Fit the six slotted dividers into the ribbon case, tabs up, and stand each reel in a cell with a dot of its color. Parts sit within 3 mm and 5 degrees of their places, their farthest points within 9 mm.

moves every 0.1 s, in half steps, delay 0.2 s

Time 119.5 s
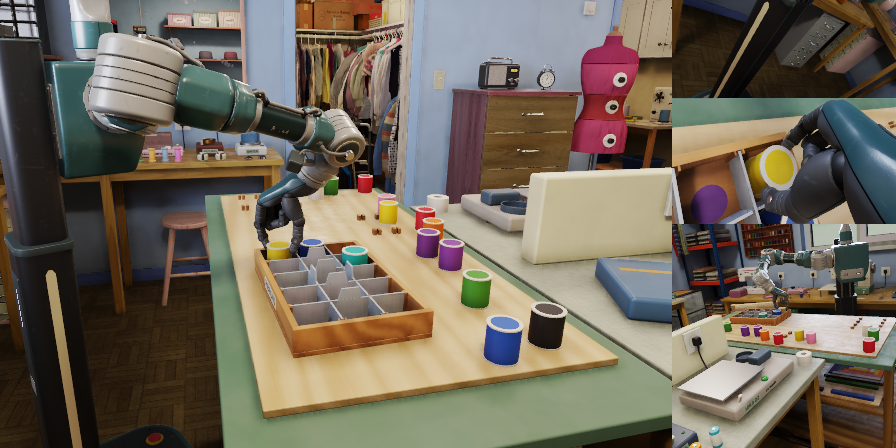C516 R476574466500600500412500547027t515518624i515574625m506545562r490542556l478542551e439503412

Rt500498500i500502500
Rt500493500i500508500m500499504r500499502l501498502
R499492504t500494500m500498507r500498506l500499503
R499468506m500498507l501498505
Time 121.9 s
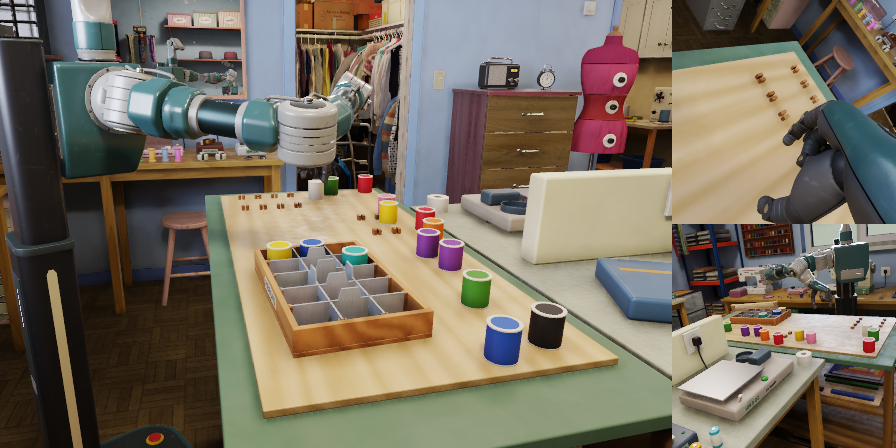C516 R489559555500600499431501573040t515509624i514584625m506543574r490540566l479539559e488524463

R511498610500512498500e513494600
R511498610500512498500e506496596
R512500608502510498500e499500597
R514498608502510498500e494496605
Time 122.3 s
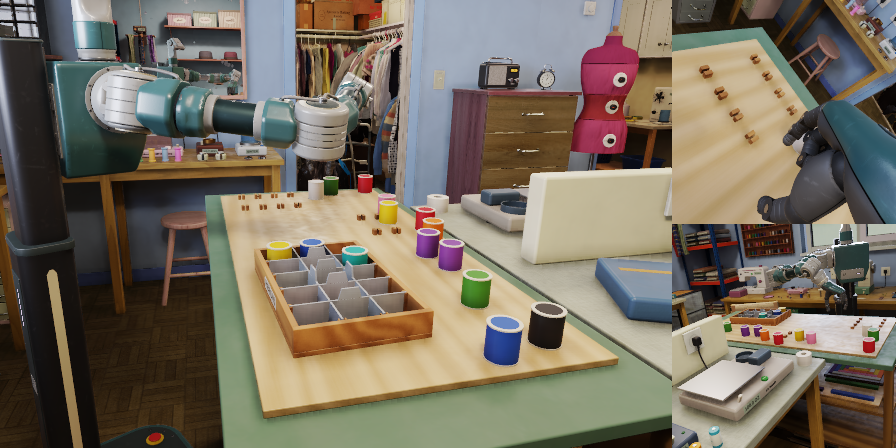C516 R493559578500600499437500578040t515509624i514584625m506543574r490540566l479539559e493524484

R513500610500512498500e486494605
R511502610500512498500e479492610
R510506605500510498500e471490609
R510514593502510498500
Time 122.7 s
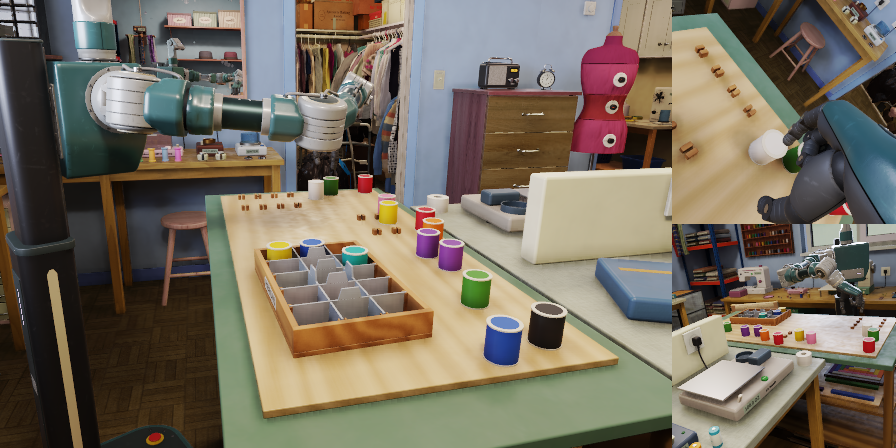C516 R496559601499600499444500583040t515509624i514584625m506543574r490540566l479539559e492523506

R509518577502508498500
R506522548502506498500
R502520525
R501512506500502498500
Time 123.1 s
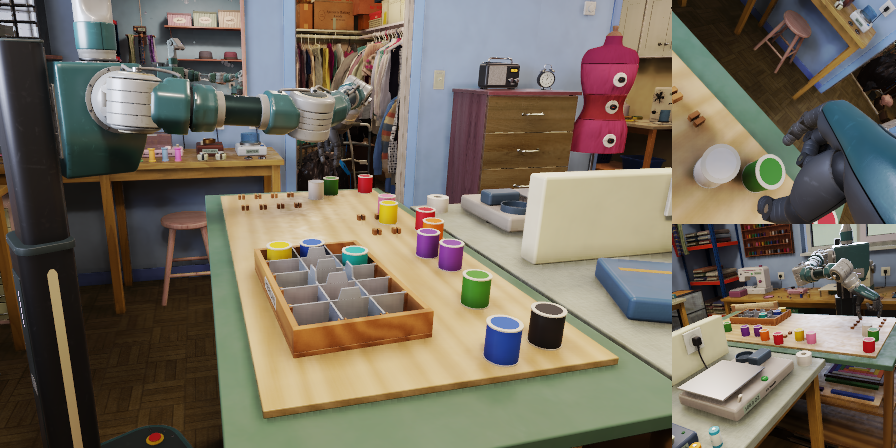C516 R499562621499600499449500586040t515509624i514584625m506543574r490540566l479539559e485522526

hold
hold
R496498499
hold
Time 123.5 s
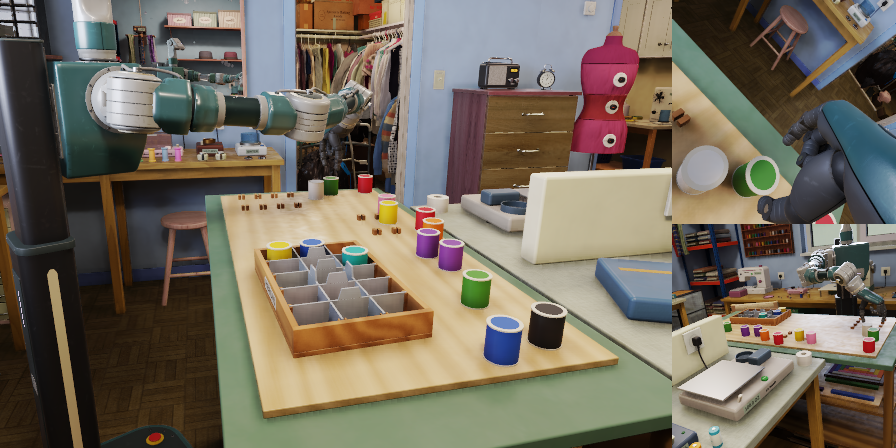C516 R499565624500600500451500587040t515509624i514584625m506543574r490540566l479539559e483523530

hold
R496498497
hold
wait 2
R498520500
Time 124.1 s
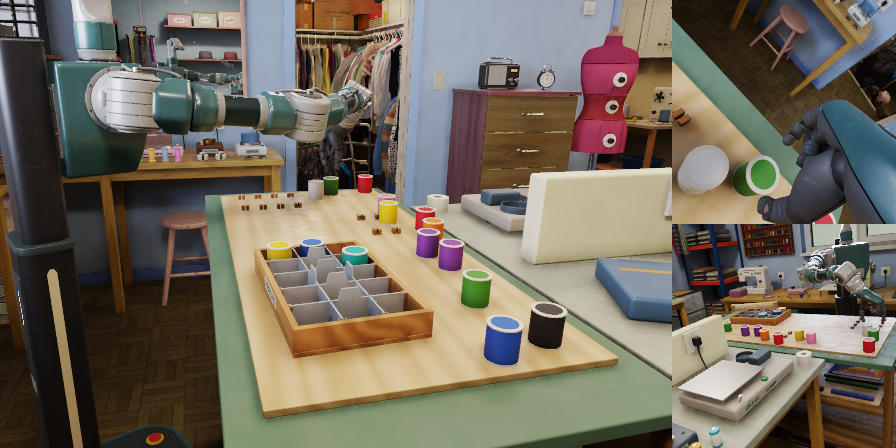C516 R499564624500600500451500587040t515509624i514584625m506543574r490540566l479539559e484523530

R502540500
R502548500
R498538500
R496524499502500500500
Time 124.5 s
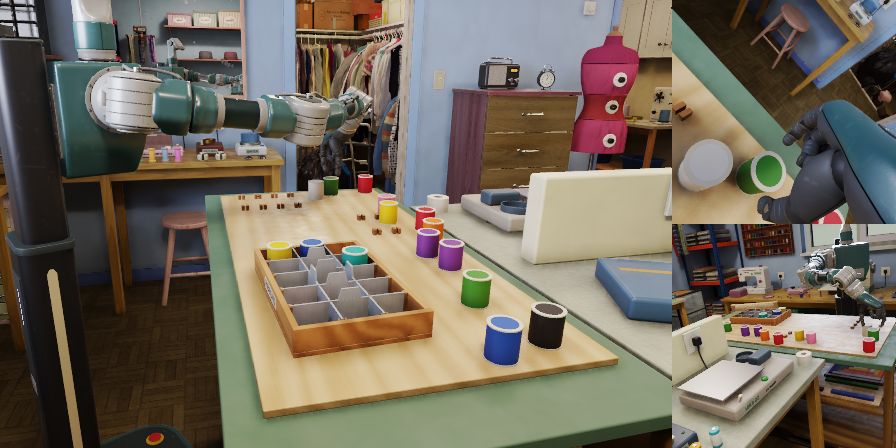C516 R500570624500600500451500587040t515509624i514584625m506543574r490540566l479539559e483525530

R496512499
hold
hold
hold
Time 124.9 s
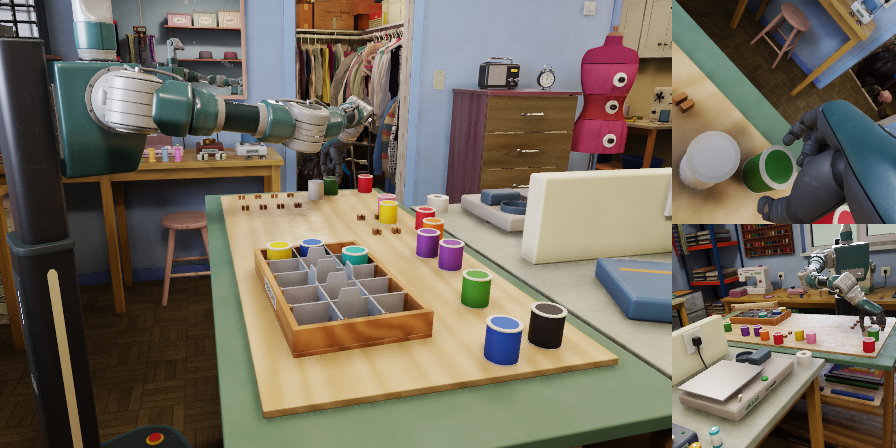C516 R500575624500600500451500587040t515509624i514584625m506543574r490540566l479539559e483528530

R496500499t500506500i500494500
R496502499t500512500i500488500
Rt500512500
Rt500504500i501496500
Rt501509499i502491499m500500498r500500498l500500498
Rt501516497i502483496m500500497r500500497
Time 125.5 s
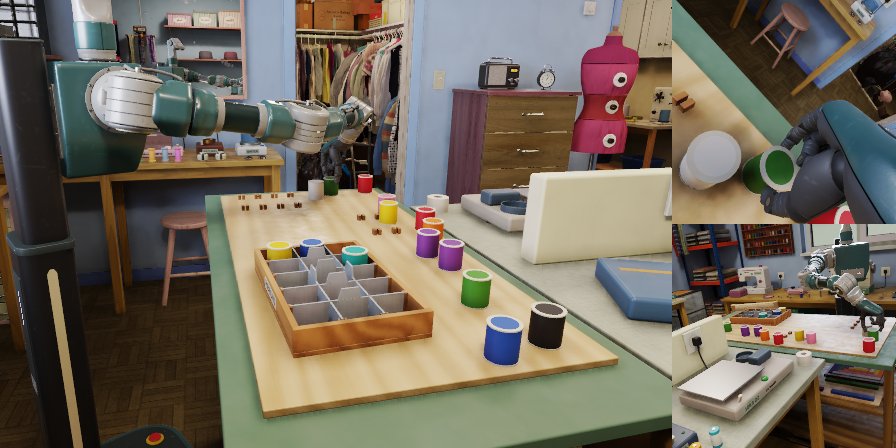C516 R500575624500600500451500587027t515517624i514575625m506543574r490540566l479539559e483528530

Rt501518497i502482496m500500497r500500497l501500497
R498494500t501521496i502479495m500500497r500500497
R498472500t502521495m500500497r500500497l501501498
R496444497m500500497r500500497l500500498
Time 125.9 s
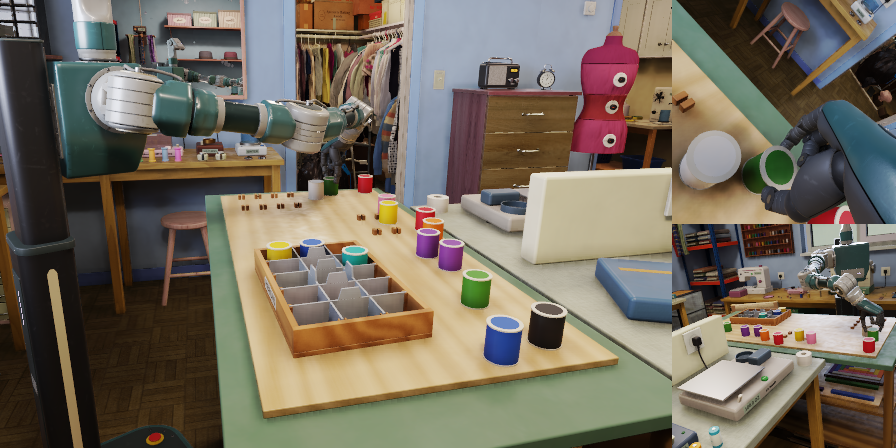C516 R500575624500600500451500587025t515518624i515573625m506543571r490540563l479539557e483528530

R496416487m500500497r500500497l500500498e512454490
R495404471500496500500
R492416442500494500500t502520496m500500497r500501497l500501498
R490442415500494500500
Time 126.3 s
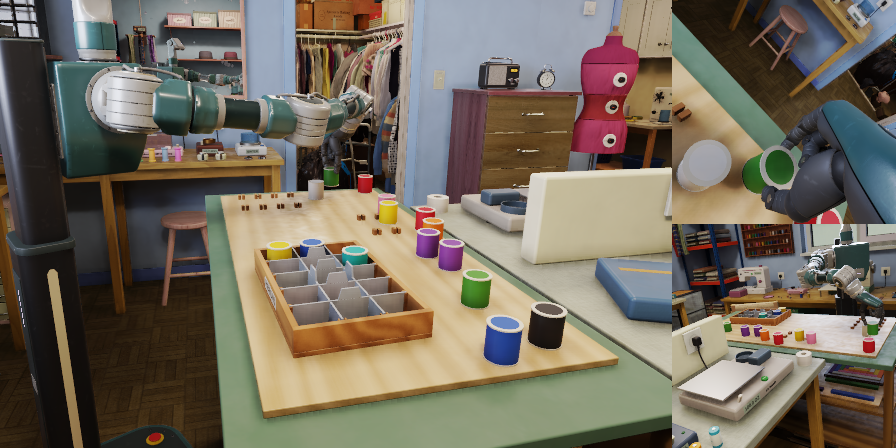C516 R500565623500600500451500587025t515519624i515574625m506543567r490540560l479539554e484523529

R492466395500494500500
R491482389498494502500m500501498r499501499l500501499
R489492388498494502500e518506394
R487498390500494500500e513502393
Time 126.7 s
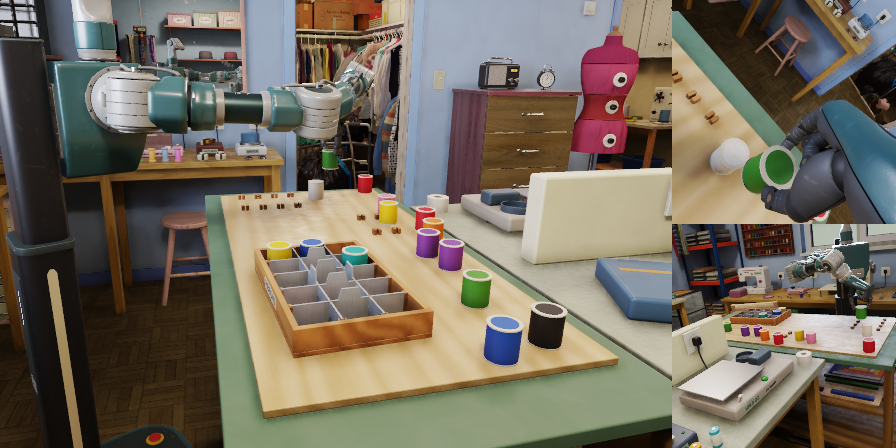C516 R499552607500600501447500585025t515519624i515573625m506543564r491541557l479540552e490519512

R487500388500494500500t502519496i503481496m500501499r500501499l500501499e505506391
R489502386498494502500
R491500389498494502500
R489500388500494502500
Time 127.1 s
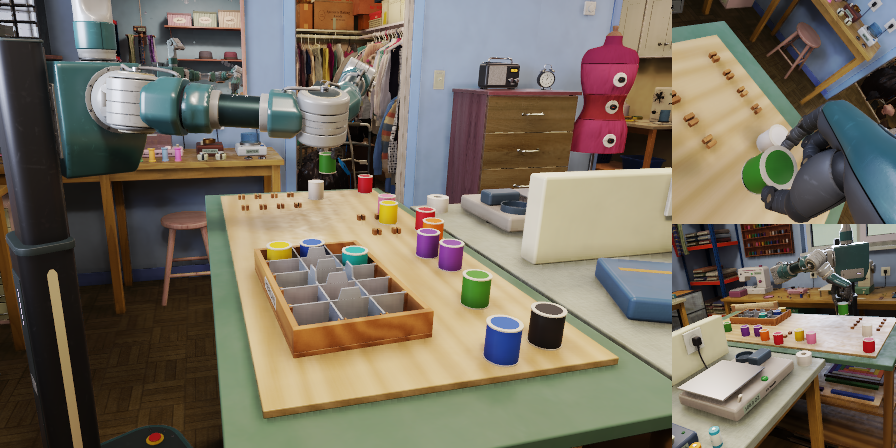C516 R497551584501600501444500583025t515519624i515573625m506545563r490542557l478542551e493520489

R489500388500494502500
R489500388498494502500
R491500389498492500500
R491500389500492500500
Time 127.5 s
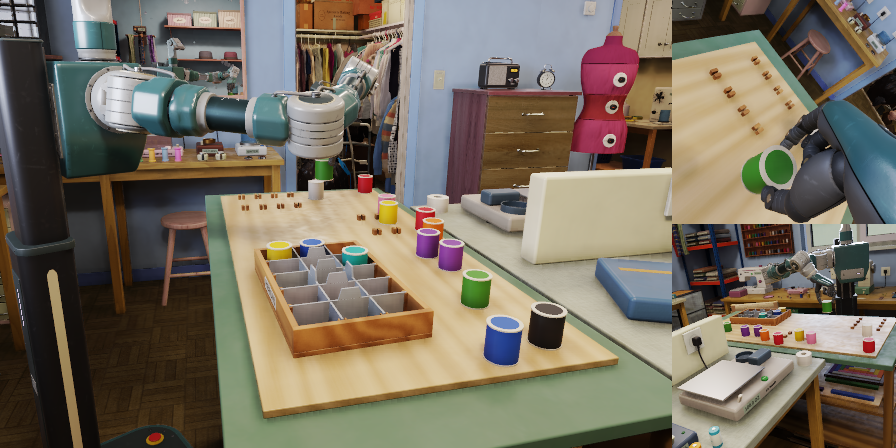C516 R495551561500600501441499580026t515519624i516574625m506545562r490542556l478542551e490521468

R489498388500494500500
R489498390500494502500
R489498390498494502500
R491500391498494500500
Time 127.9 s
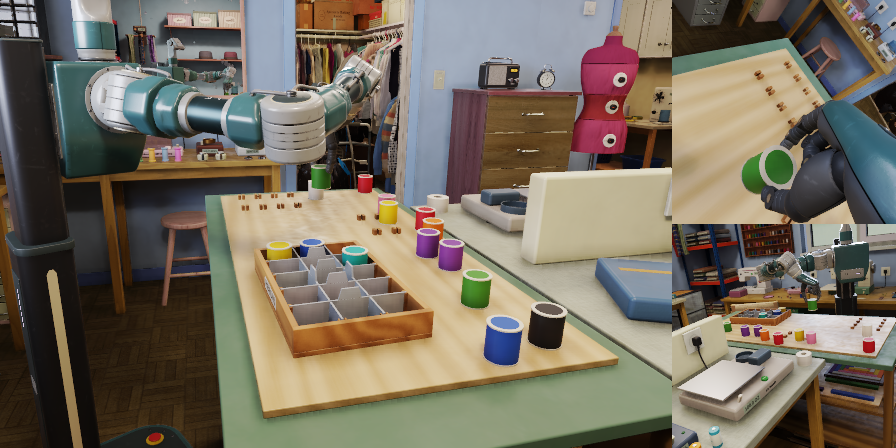C516 R494551537501600501437500577026t515519624i516574625m506545562r490542556l478542551e482520448

R491500389500494500500
R489498388500494500500
R489498388500494502500
R489498390498494502500e430476445
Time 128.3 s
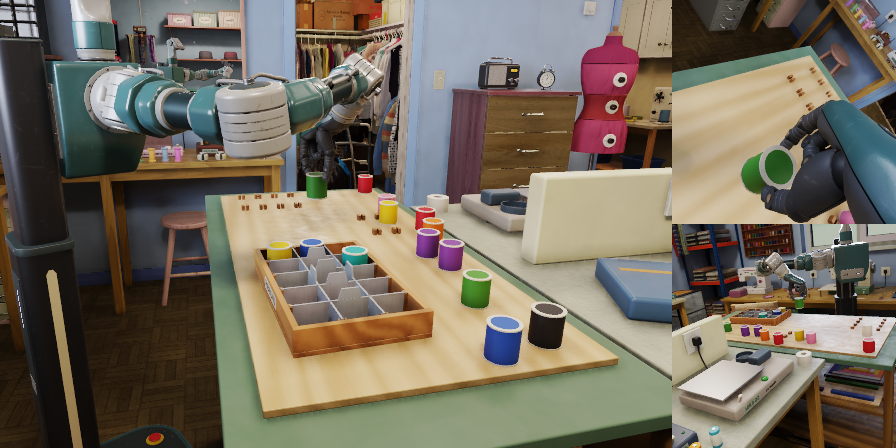C516 R492551514501600501433500575026t515519624i516574625m506545562r490542556l478542551e469515431

R491500391498494500500e433482454
R491498391500494500500e432488458
R491498389500494500500e433482464
R491498389498494500500e440484471
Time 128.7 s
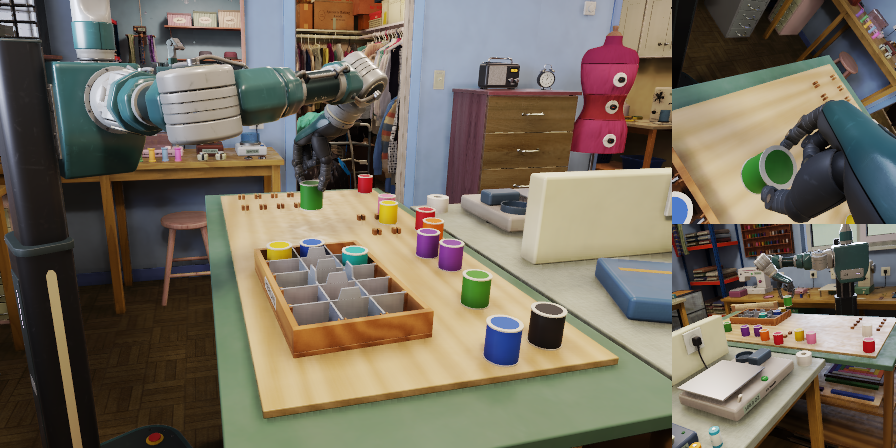C516 R490551491500600500430500572026t515519624i516573625m506545562r490542556l478542551e454510419

R489500390498494500500
R491500391498494500500
R491502391498494500500
R492504393498494500500
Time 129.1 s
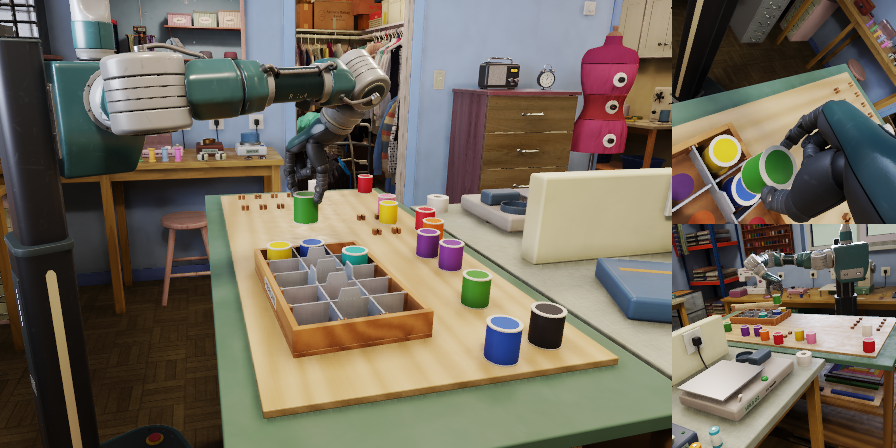C516 R488551467500600501427500569026t515519624i516573625m506545562r490542556l478542551e440506412

R492512403500494502500e472476495
R494520420e482462501
R495524448498496500500e493462505
R497524473
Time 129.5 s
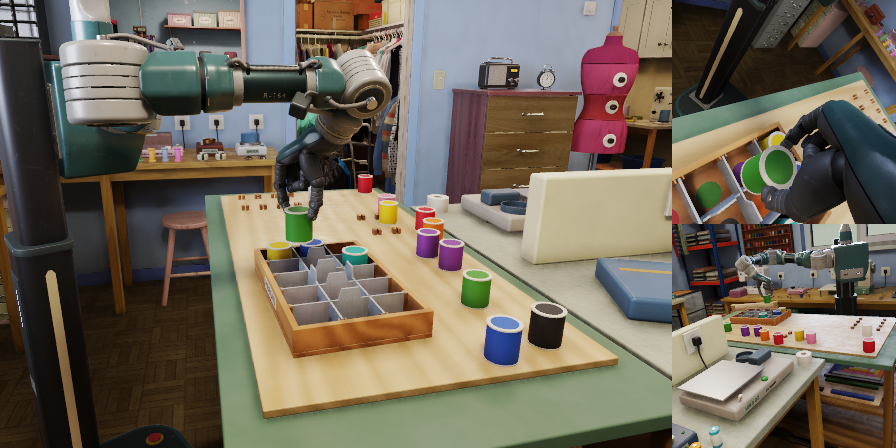C516 R486552445500600501425499566026t515519624i516573625m506545562r490542556l478542551e431503409

R497514491
hold
R500500502
hold
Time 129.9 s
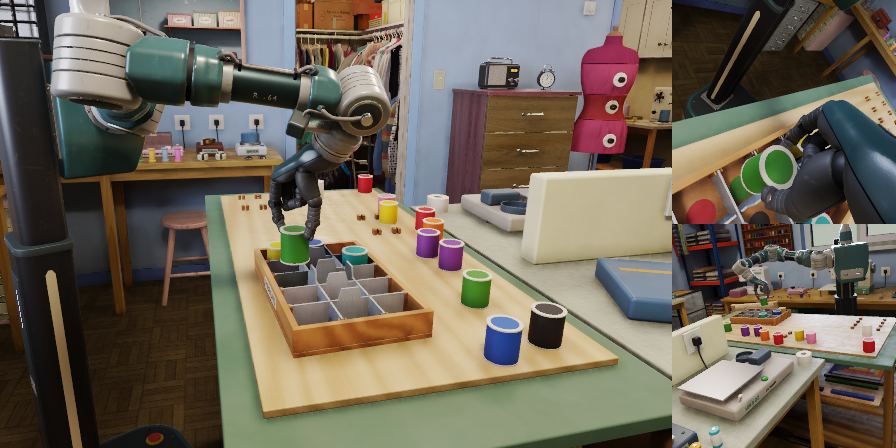C516 R485557437500600500423500564026t515519624i516573625m506545562r490542556l478542551e429498410

R499504504
R497522504
R496546501
R496560499
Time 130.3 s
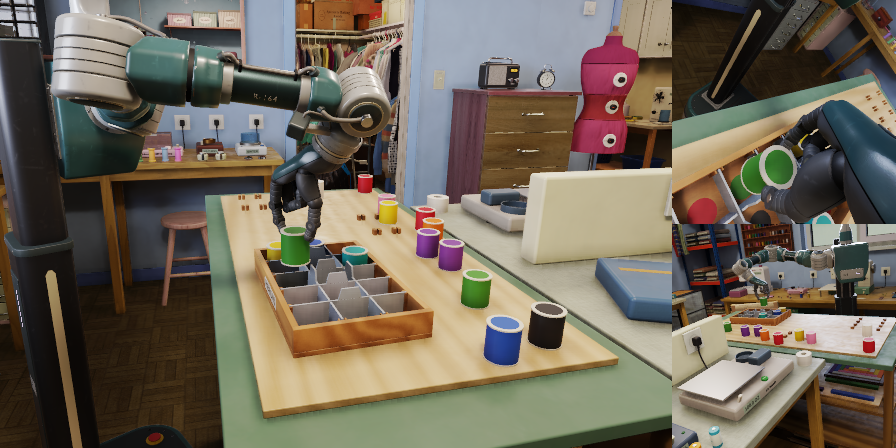C516 R485558437500600500423500564026t515519624i516573625m506545562r490542556l478542551e429498410

R498560502
R498548502t503519496r500501500
R498532502
R498516502
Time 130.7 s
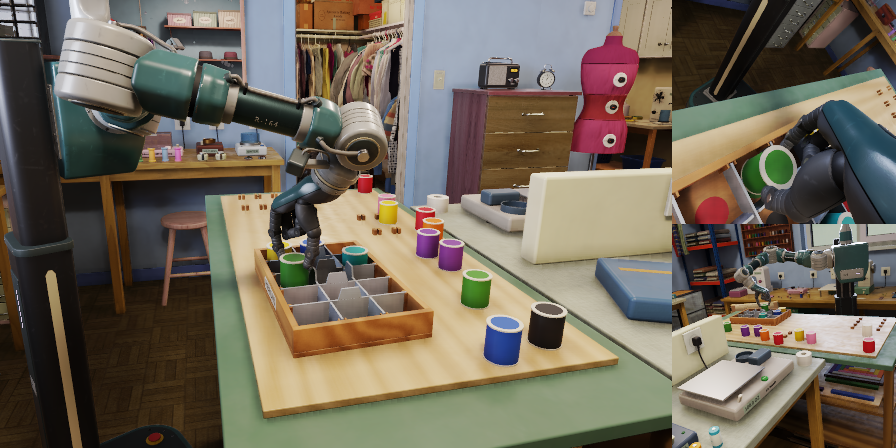C516 R485570437500600500423500564026t515519624i516573625m506545562r490542556l478542551e431500410

R500508502
R500504502
hold
hold
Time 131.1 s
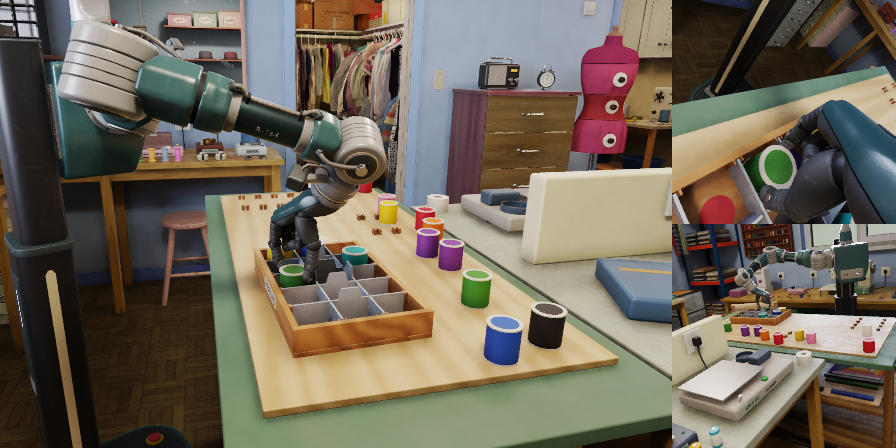C516 R485574437500600500423500564026t517519624i516573625m506545562r490543556l478542551e432500410

R499498504
R499496506t501520496i501480495
R499498506
R499500504
hold
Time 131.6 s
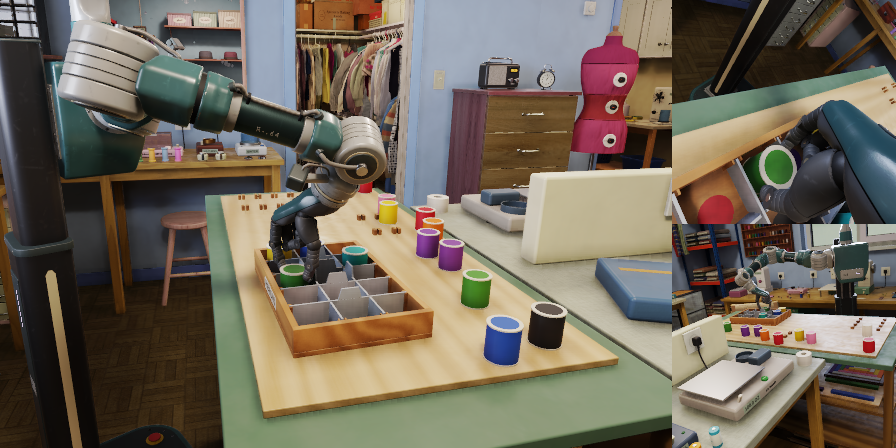C516 R485573437500600500423500564026t517519624i514573625m506545562r490543556l478542551e432501410

Rt500519496i503482496
Rt500518496
hold
hold
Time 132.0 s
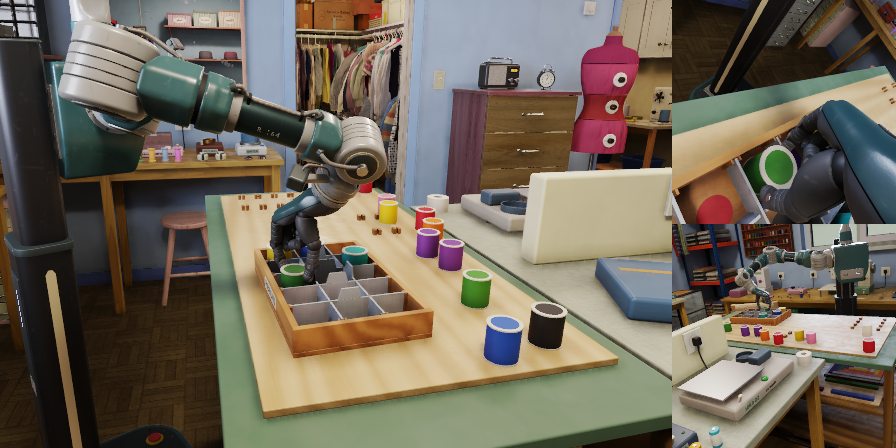C516 R485573437500600500423500564026t517519624i514573625m506545562r490543556l478542551e432501410

hold
R500500502
R499500504
hold
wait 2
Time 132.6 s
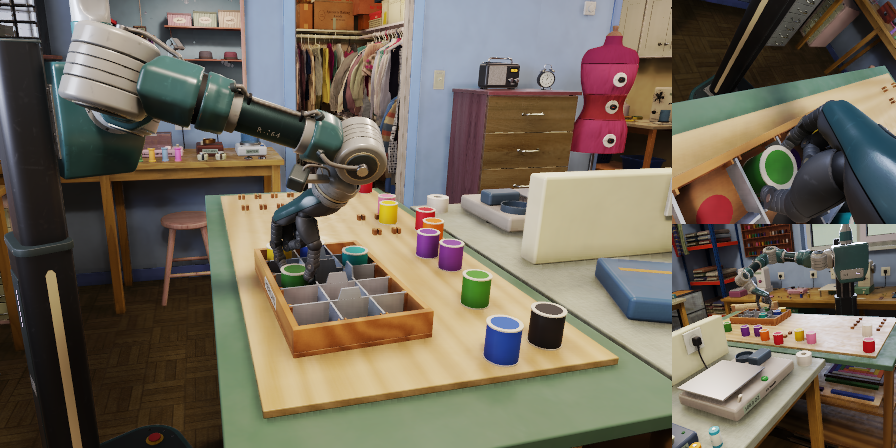C516 R485574437500600500423500564026t516519624i514573625m506545562r490543556l478542551e432501410

R500498502t500510499i501490499
Rt500499500i500499500
Ri500501500
R498498502t500499500i500501500
Rt500499500i500502500
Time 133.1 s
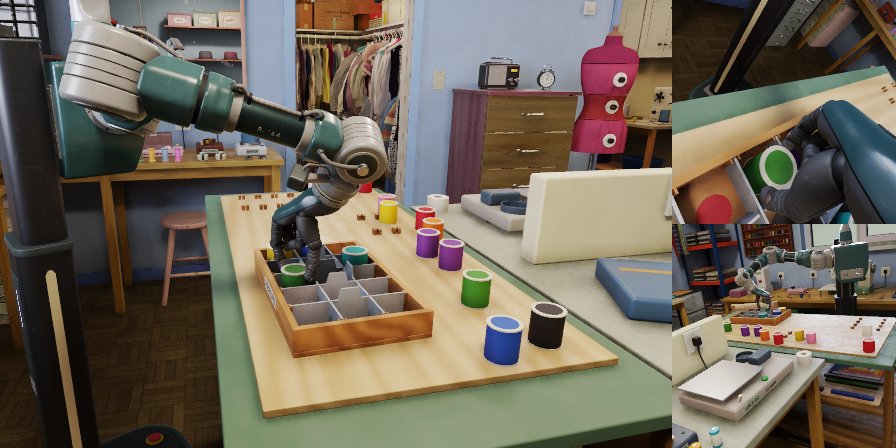C516 R485573437500600500423500564027t516518624i514574626m506545562r490543556l478542551e432501410

Rt500498500i500502500
Rt500492500i501509500m500499504r500500503l501498502
R500492502t500493500m500498507r500499504l500499503
R499466504t499495500m500499508r500497505l501498506
R499444518t499499500i500501500m500500507r500498505l500499504
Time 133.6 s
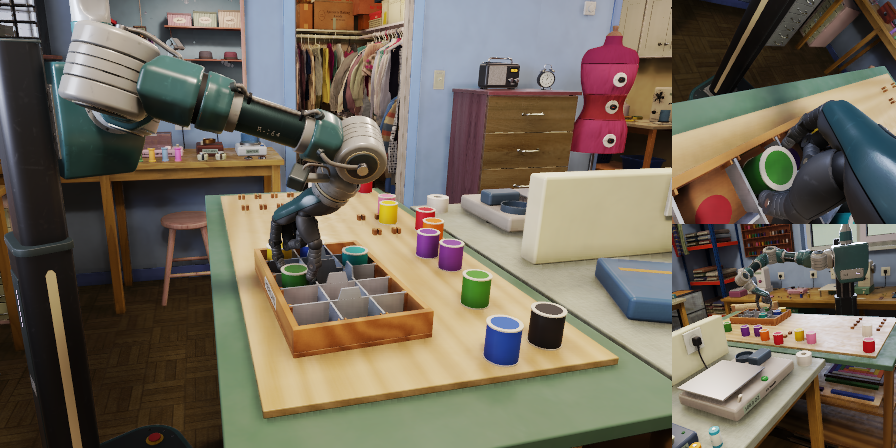C516 R485573437500600500423500564036t516512625i515581626m506544565r490543558l478541552e432501410

R499438551m500500505r500500504
R500446583r500501503l500500502
R500464604r500500502
R501482612r500500502l500500502
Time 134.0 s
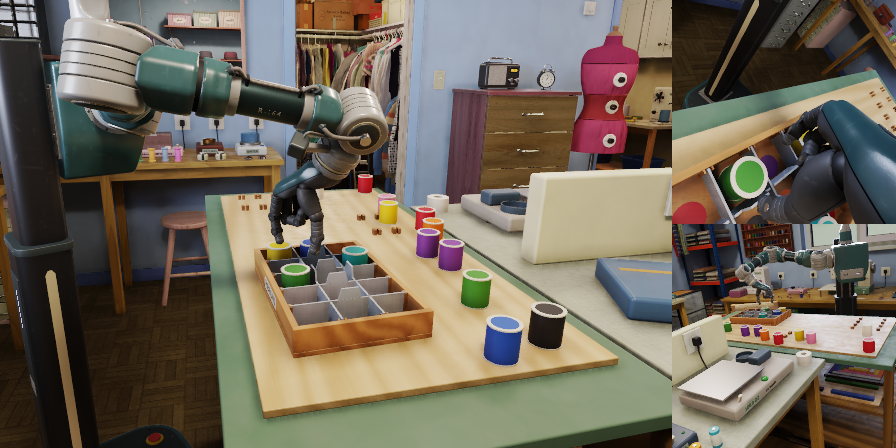C516 R486563444500600500423500564040t515509625i515584626m506543573r490541563l478540557e431499410

R501494614r500499501
R501498614
R501498614l501499501
R501500614
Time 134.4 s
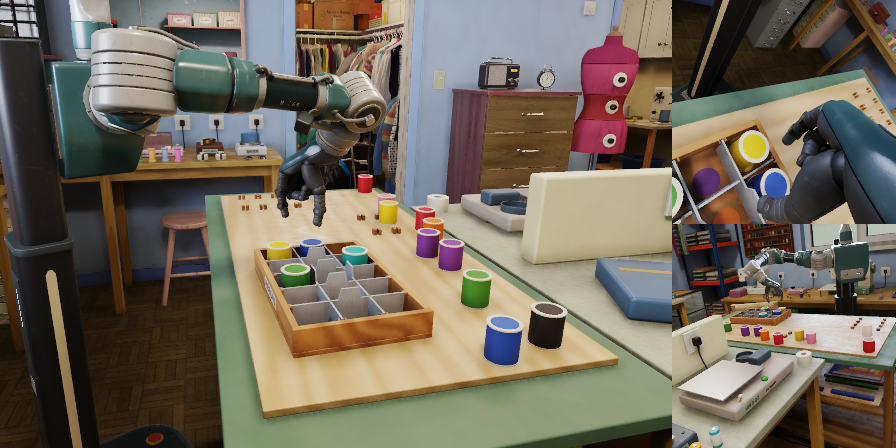C516 R486559467500600500423500564040t515509625i515584626m506543574r490540566l478540559e438501412

R501500614
R499500613
R499498613
R499498613
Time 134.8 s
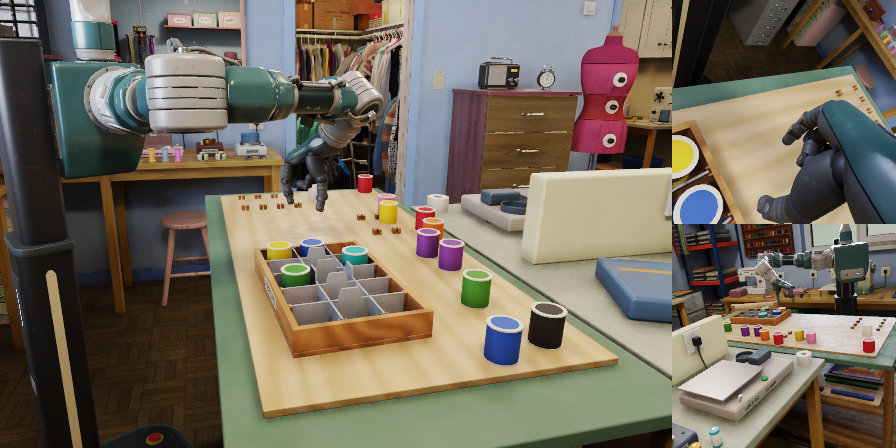C516 R487559490500600500423500564040t515509625i515584626m506543574r490540566l479539560e452507418

R499500613500502500500
R499500613
R499498613
R499498611e562530586
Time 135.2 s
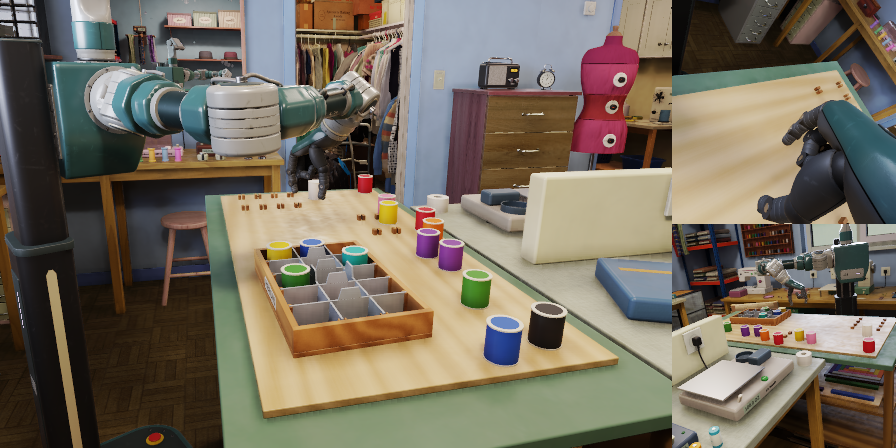C516 R487559514500600499424500565040t515509625i515584626m506543574r490540566l479539560e468515430

R499500611500500498500e556526589
R499500611e551520594
R497500611
R499498611
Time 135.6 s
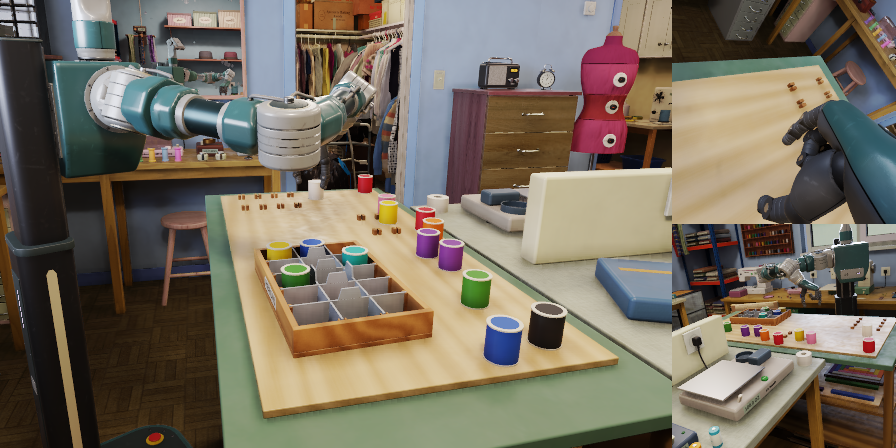C516 R488559538500600499424500565040t515509625i515584626m506543574r490540566l479539560e481522448

R499498611
R499498611
R497500611
R497500613
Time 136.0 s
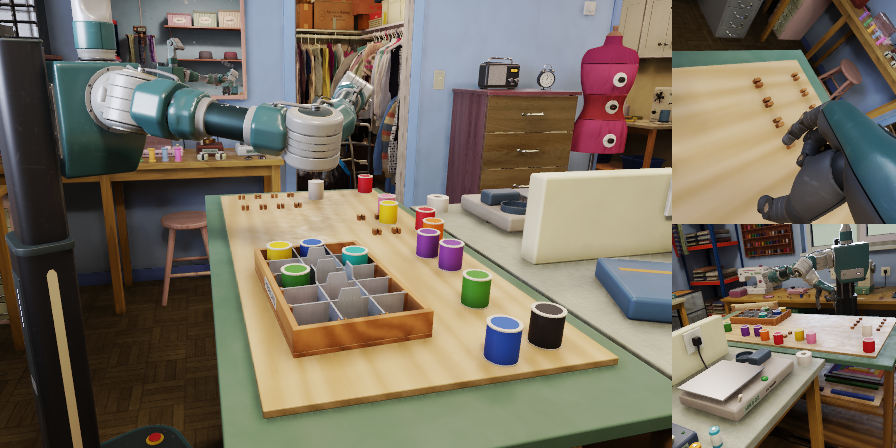C516 R488559561500600499424500565040t515509625i515584626m506543574r490540566l479539560e490526469

R499500613
R499500611e497492609
R499502611e489488608
R498506607
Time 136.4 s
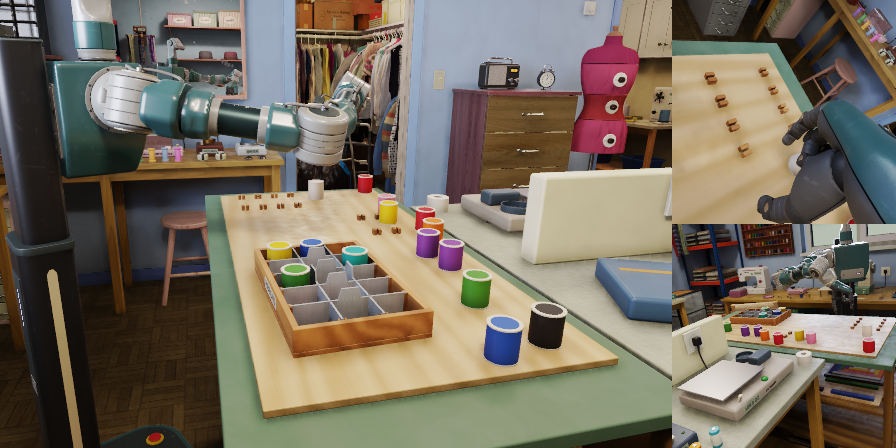C516 R489559585499600499424500565040t515509625i515584626m506543574r490540566l479539560e492528493

R497512597
R499518577
R500522549
R498522524
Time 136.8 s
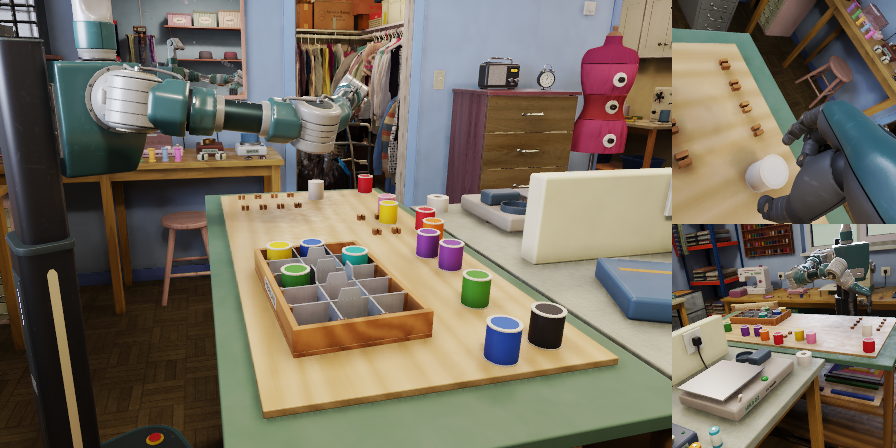C516 R489561607499600499424500565040t515509625i515584626m506543574r490540566l479539560e489526515

hold
R498504502
hold
hold
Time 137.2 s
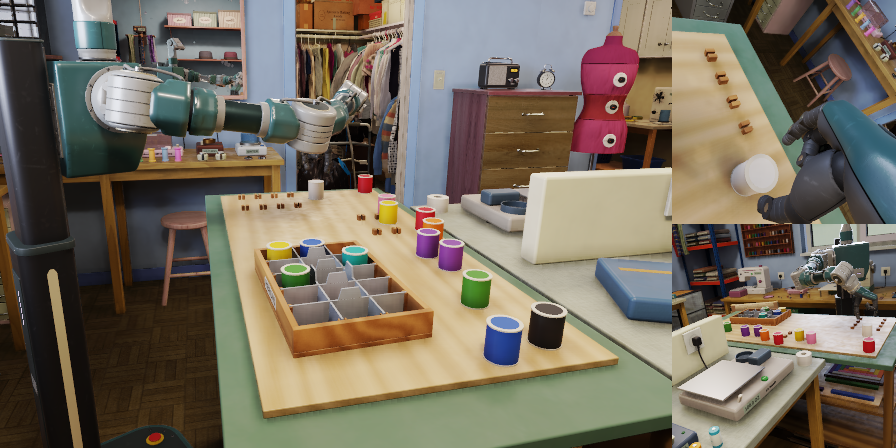C516 R489565611500600500424500565040t515509625i515584626m506543574r490540566l479539560e486527522

hold
R496498499
hold
R496498497
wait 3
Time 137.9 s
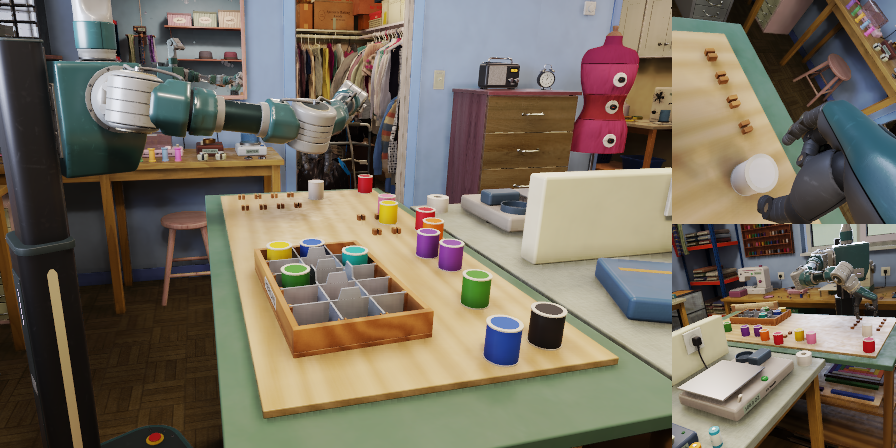C516 R489565611500600500424500565040t515509625i515584626m506543574r490540566l479539560e486527522

R496520501
R498540502
R498548502
R498536502
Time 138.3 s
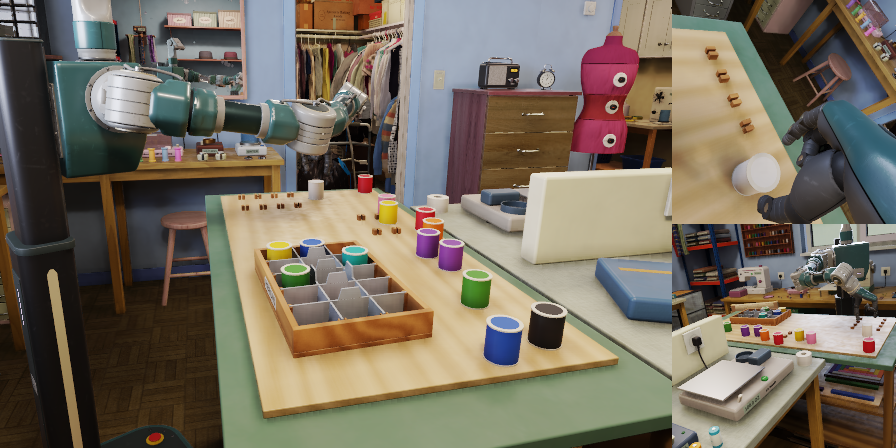C516 R489567611500600500424500565040t515509625i515584626m506543574r490540566l479539560e486528522

R496524499
R496512497
R496504499
hold
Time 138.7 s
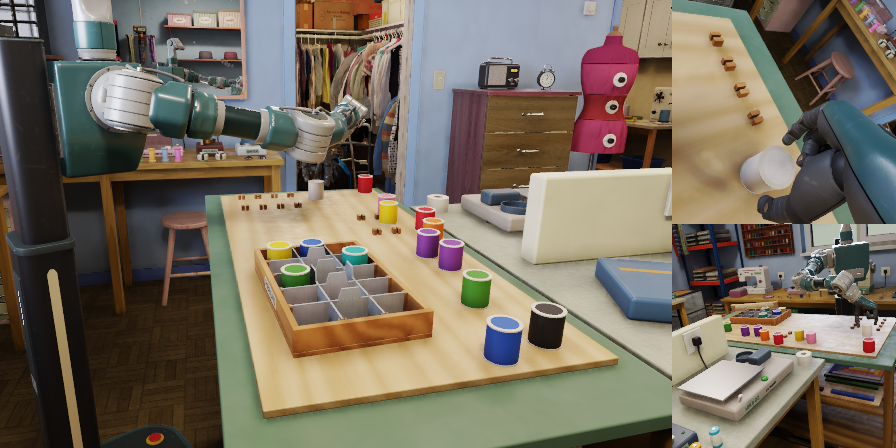C516 R489574612500600500424500565040t515509625i515584626m506543574r490540566l479539560e486532522

hold
R498500500t500505500i500495500
R498502500t500510500i500490500
Rt500511500i500489500
Rt500502500i500497500
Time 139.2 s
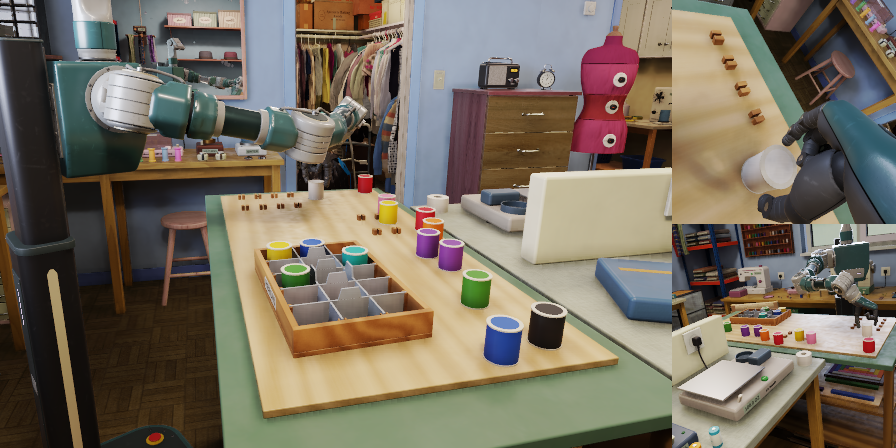C516 R490575612500600500424500565036t515512625i515581626m506543574r490540566l479539560e485532522

Rt501508499i501491499m500500499r500501499l500501498
Rt501516497i502484497m500500497r500500497l500500497
Rt501519496i502481496l501500497
R496494499i502482495m500500497r500500497l501500497
R496470499t501521495i502478494m500500497r500500497e504478501
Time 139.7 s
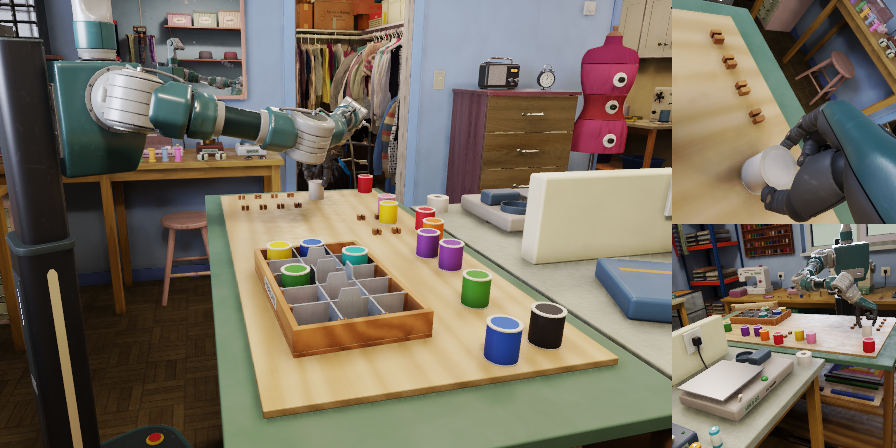C516 R490575612500600500424500565025t515519624i515574626m506543572r490540564l479539557e485532522

R498442498500502500500i502479495m500500497r500500497l500500498
R500414488500508500500m500500497r500500497l500500498
R501406470500514500500
R506416440500518500500t501520496m500500497r500501497l500501498
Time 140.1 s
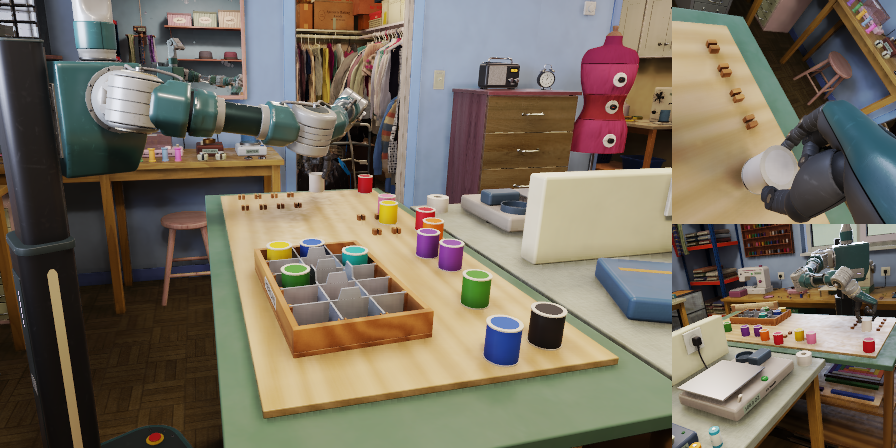C516 R490568611500600500425500566025t515519624i514573625m507543568r491540560l479539555e486529521

R511440413500520500500
R516466395500520500500t500519496i503481496m500500497l500501498e523490388
R515484389500520500500t500518496i503482496m500501498r499501499l500501499
R513494389498522502500t501517496i503483496
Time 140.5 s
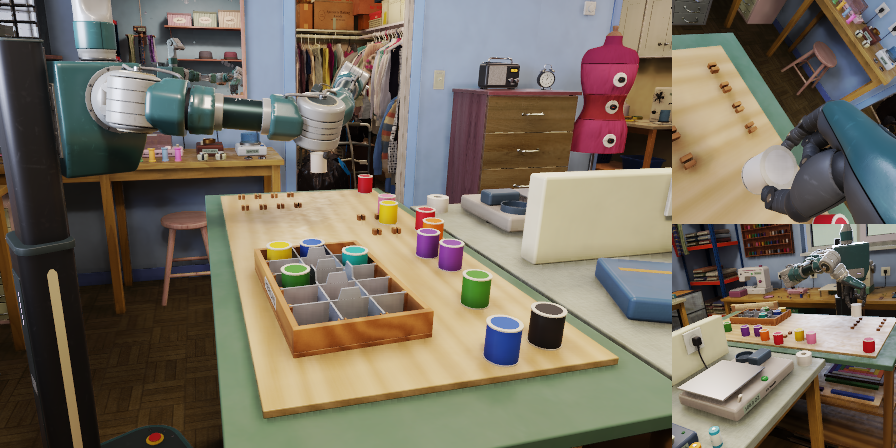C516 R492552597500600500434500575025t515519624i514573625m507544565r491541557l479540552e491523508

R513498391498522502500t501517497m500501499r499501499l500501499
R515500391500520500500r500502499
R515500389500520500500t501519496i502481496
R516498387498522500500t502520496e471490385
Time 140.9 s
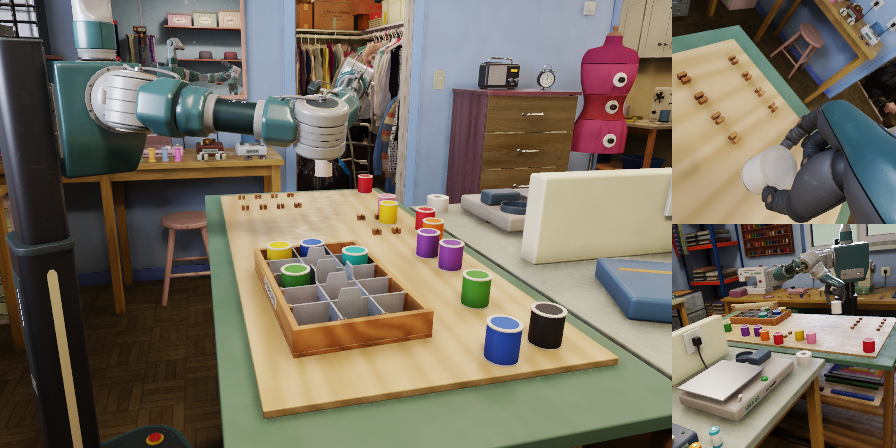C516 R495551574500600500446500584025t515519624i515573625m507545563r490542556l478542551e493523482

R515498389498520500500e464484390
R515498389500520502500e456484393
R517500389500520502500t501518496i502482496e449484398
R515498389500522500500e442478403
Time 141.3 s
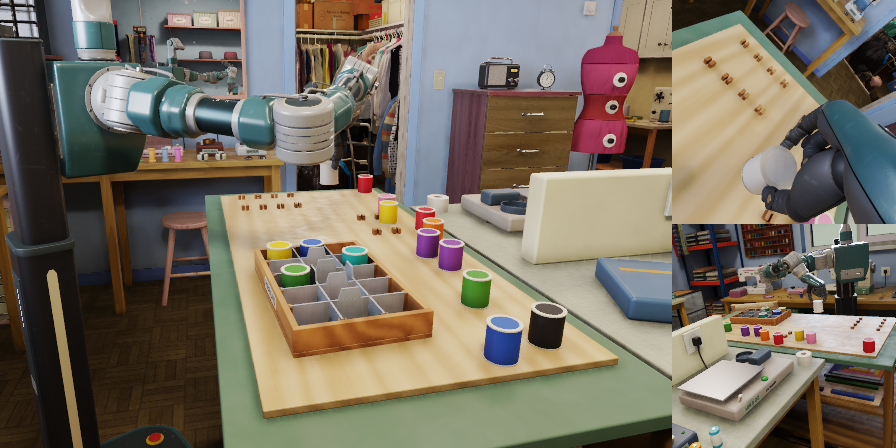C516 R499551550500600500460500591025t515519624i515574626m507545563r490543556l478542551e487522458

R515498389498522500500e435476408
R515498389498520500500t501517497i502483496
R515498389500520500500
R515500389500520500500
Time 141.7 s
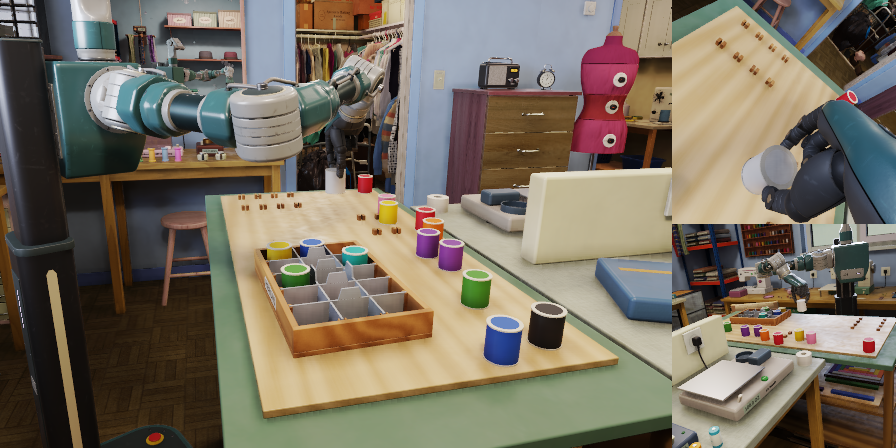C516 R503551527500600500475500597025t515519624i515574625m507545563r490543556l478542551e474517437

R515500389498522500500
R517498389498522500500e426474447
R517498389500520500500e429478455
R515498389500520500500e432480462
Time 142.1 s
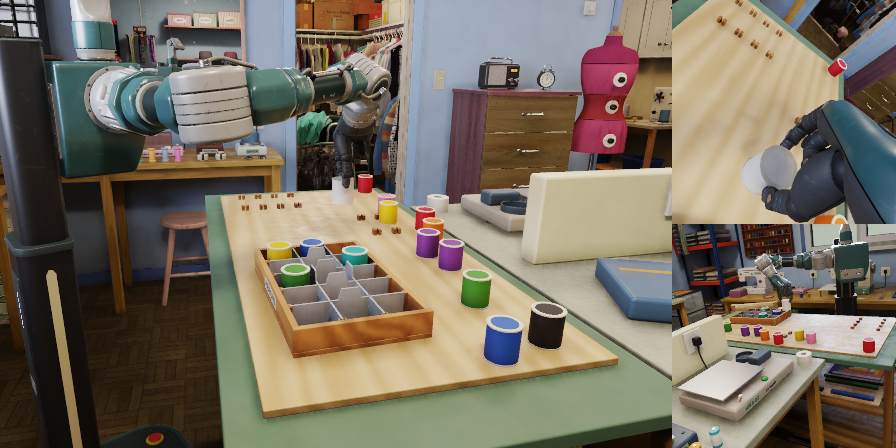C516 R506551503500600500490500599026t515519624i515573625m507545563r490543556l478542551e459510422

R515500389498522502500e438484469
R515498389498522500500
R517500389500520500500
R517500389500520500500
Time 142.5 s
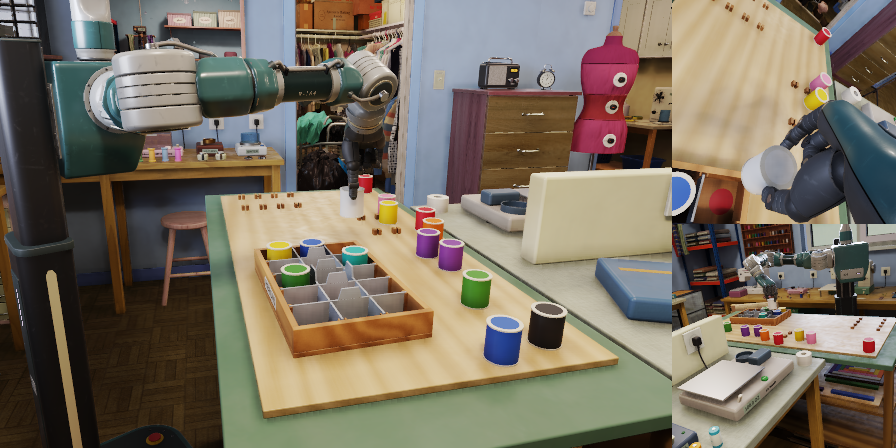C516 R510551480500600500505500600026t515519624i515573625m507545563r490543556l478542551e444506414

R517504391498520500500
R513510403498520500500
R510516419498516500500
R507522446498512500500
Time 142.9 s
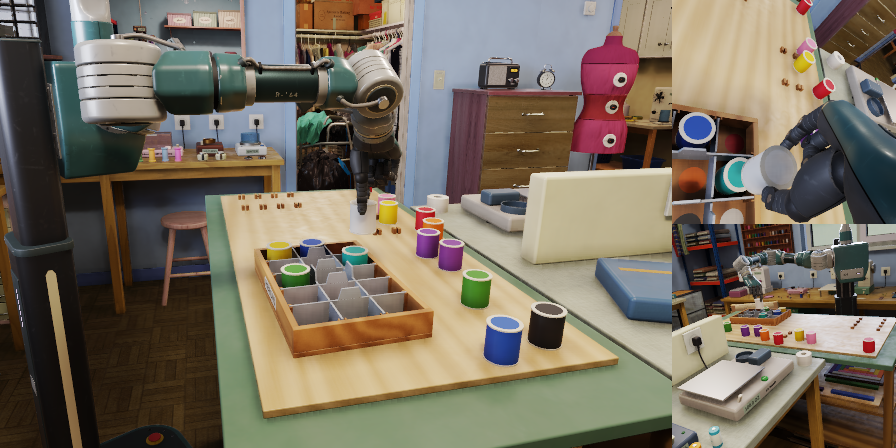C516 R513552456500600500520500598026t515519624i515573625m507545563r490543556l478542551e435504410

R505524472500508500500
R502514490t502518496
hold
R498500502498500500500
